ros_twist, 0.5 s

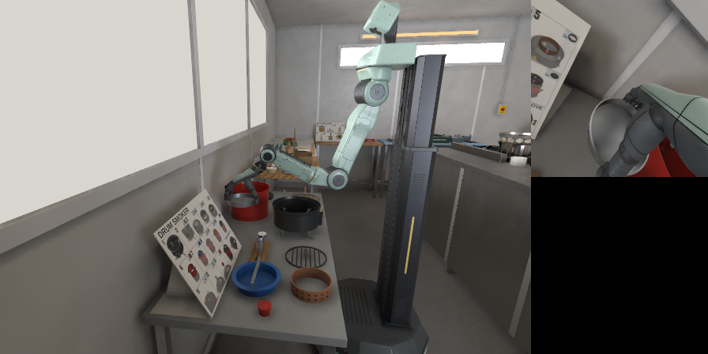R 643 146 168, 1 0 -100, 99 -14 1, 115, tips 20 -18 143, 28 136 142, 5 136 142, -16 134 141. Base. Camera 284 1312 597, 20 -95 -25, -98 -20 0

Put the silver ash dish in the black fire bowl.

twist: {linear: {x: -0.092, y: -0.104, z: 0.056}, angular: {x: 0.00, y: 0.01, z: 0.05}}
gripper: {position: 0.115}
thumb: {thumb_x: 0.000, thumb_y: 0.000, thumb_z: 0.000}
index: {index_x: 0.000, index_y: 0.000, index_z: 0.000}
middle: {middle_x: 0.000, middle_y: 0.000, middle_z: 0.000}
ring: {ring_x: 0.000, ring_y: 0.000, ring_z: 0.000}
cmd_vel: {linear: {x: 0.000, y: 0.000}, angular: {z: 0.000}}
